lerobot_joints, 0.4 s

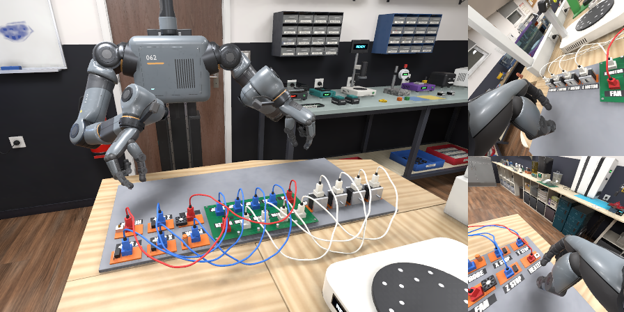R joints 22 24 -40 119 -2 -105 109, 546 -107 106, 27 31 -91, 56 -82 -11, 10, tips 16 28 123, 25 65 125, 6 43 75, -13 40 66. L joints 3 45 -11 130 3 -112 66, 461 387 139, -6 17 -98, -65 -75 -9, 11, tips 17 -27 124, 25 -65 125, 6 -44 74, -13 -40 66. Torso joints 689. Base. Camera 1190 36 444, -90 17 -41, 19 98 -1
{"right_j1.pos": 22.0, "right_j2.pos": 23.8, "right_j3.pos": -39.6, "right_j4.pos": 118.6, "right_j5.pos": -2.5, "right_j6.pos": -105.3, "right_j7.pos": 109.2, "right_grip.pos": 11, "right_thumb_x.pos": 16.3, "right_thumb_y.pos": 27.6, "right_thumb_z.pos": 123.3, "right_index_x.pos": 25.2, "right_index_y.pos": 65.4, "right_index_z.pos": 125.0, "right_middle_x.pos": 5.6, "right_middle_y.pos": 43.5, "right_middle_z.pos": 74.5, "right_ring_x.pos": -13.1, "right_ring_y.pos": 39.9, "right_ring_z.pos": 66.3, "left_j1.pos": 3.1, "left_j2.pos": 44.7, "left_j3.pos": -10.9, "left_j4.pos": 130.3, "left_j5.pos": 2.5, "left_j6.pos": -112.1, "left_j7.pos": 65.5, "left_grip.pos": 11, "left_thumb_x.pos": 16.9, "left_thumb_y.pos": -27.2, "left_thumb_z.pos": 123.9, "left_index_x.pos": 25.2, "left_index_y.pos": -65.2, "left_index_z.pos": 125.3, "left_middle_x.pos": 5.6, "left_middle_y.pos": -43.6, "left_middle_z.pos": 74.4, "left_ring_x.pos": -13.1, "left_ring_y.pos": -40.3, "left_ring_z.pos": 66.4, "t1.pos": 689.3, "forward.pos": 0.0, "left.pos": 0.0, "turn_left.pos": 0.0}

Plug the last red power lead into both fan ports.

{"right_j1.pos": 23.1, "right_j2.pos": 35.0, "right_j3.pos": -35.5, "right_j4.pos": 124.2, "right_j5.pos": 7.2, "right_j6.pos": -109.7, "right_j7.pos": 94.7, "right_grip.pos": 11, "right_thumb_x.pos": 16.3, "right_thumb_y.pos": 27.1, "right_thumb_z.pos": 123.8, "right_index_x.pos": 25.6, "right_index_y.pos": 65.6, "right_index_z.pos": 124.2, "right_middle_x.pos": 5.6, "right_middle_y.pos": 44.3, "right_middle_z.pos": 73.8, "right_ring_x.pos": -13.3, "right_ring_y.pos": 40.0, "right_ring_z.pos": 65.6, "left_j1.pos": 3.2, "left_j2.pos": 44.6, "left_j3.pos": -10.9, "left_j4.pos": 130.2, "left_j5.pos": 2.5, "left_j6.pos": -112.1, "left_j7.pos": 65.6, "left_grip.pos": 11, "left_thumb_x.pos": 16.2, "left_thumb_y.pos": -27.3, "left_thumb_z.pos": 124.0, "left_index_x.pos": 25.2, "left_index_y.pos": -65.2, "left_index_z.pos": 125.3, "left_middle_x.pos": 5.6, "left_middle_y.pos": -44.4, "left_middle_z.pos": 73.7, "left_ring_x.pos": -13.3, "left_ring_y.pos": -40.2, "left_ring_z.pos": 66.6, "t1.pos": 689.3, "forward.pos": -0.1, "left.pos": 0.0, "turn_left.pos": 0.0}
